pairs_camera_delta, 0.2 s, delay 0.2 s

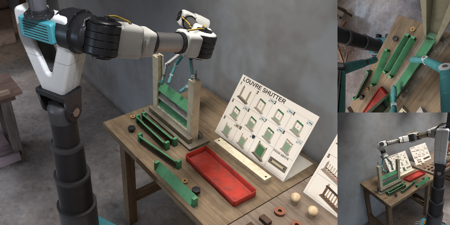R 9 -124 1904, -42 87 25, 70 14 70, 92, tips 0 -52 199, 45 27 199, -46 27 199. Base. Camera 1206, 0 -83 -56

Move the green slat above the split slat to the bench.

position x=+28 y=+8 z=+28 rotation rx=+0.2 ry=+0.4 rz=-0.6 grip=-1 thumb thumb_x=+0 thumb_y=+0 thumb_z=+0 index index_x=+0 index_y=+0 index_z=+0 middle middle_x=+0 middle_y=+0 middle_z=+0 | base forward=+0 left=+0 turn_left=+0.0
